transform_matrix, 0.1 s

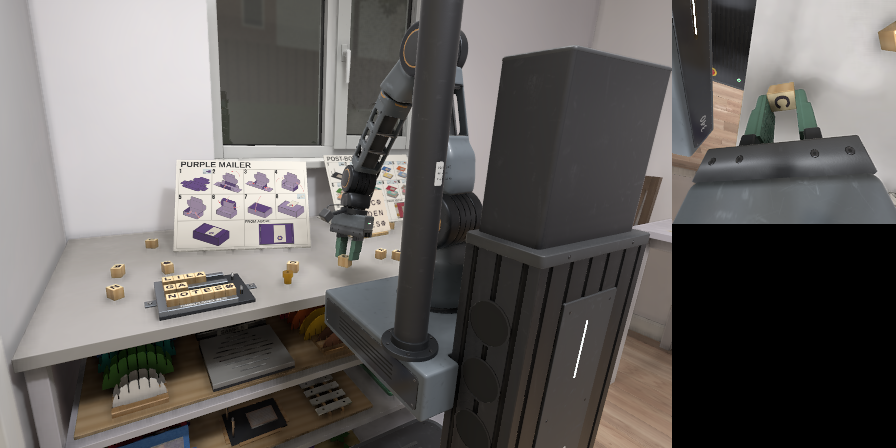R 308 67 806, -10 18 -98, 87 49 0, 28. Base. Camera -454 525 1119, 85 -47 -26, -48 -88 3
matrix: -0.476 0.873 -0.105 0.308 0.853 0.488 0.184 0.067 0.212 -0.002 -0.977 0.806; gripper: 0.028
base: 0.000 0.000 0.000

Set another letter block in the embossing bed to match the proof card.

matrix: -0.450 0.887 -0.099 0.313 0.867 0.461 0.187 0.088 0.212 -0.002 -0.977 0.826; gripper: 0.023
